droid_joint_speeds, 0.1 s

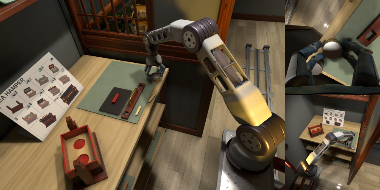R joints 36 50 72 1 64 -75, 849 -384 49, -7 8 -99, 78 62 -1, 53, tips 18 -34 146, 18 34 146, -18 34 146, -18 -35 146. Torso joints 338. Base. Camera 514 485 856, 31 -61 -72, -93 -36 -10

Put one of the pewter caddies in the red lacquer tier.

[0.00, 0.01, -0.01, 0.00, 0.00, 0.00, 0.58, 0.000, 0.000, 0.000, 0.000, 0.000, 0.000, 0.000, 0.000, 0.000, 0.000, 0.000, 0.000, 0.000, 0.000, 0.000, 0.00]
